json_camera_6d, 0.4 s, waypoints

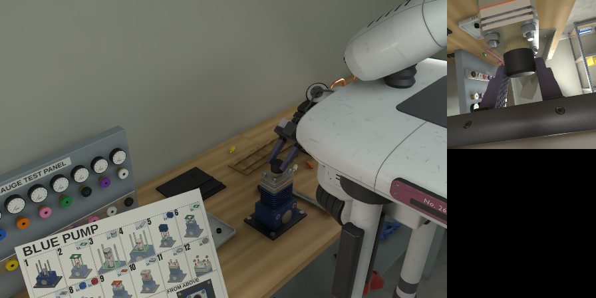R 152 40 1265, -54 84 -7, 68 38 -63, 37. Base. Camera 1751, -3 -84 -54
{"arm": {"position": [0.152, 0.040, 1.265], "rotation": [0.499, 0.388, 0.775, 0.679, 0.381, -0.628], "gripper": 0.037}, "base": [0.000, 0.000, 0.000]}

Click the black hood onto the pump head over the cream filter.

{"arm": {"position": [0.152, 0.048, 1.270], "rotation": [0.499, 0.387, 0.775, 0.679, 0.381, -0.628], "gripper": 0.028}, "base": [0.000, 0.000, 0.000]}
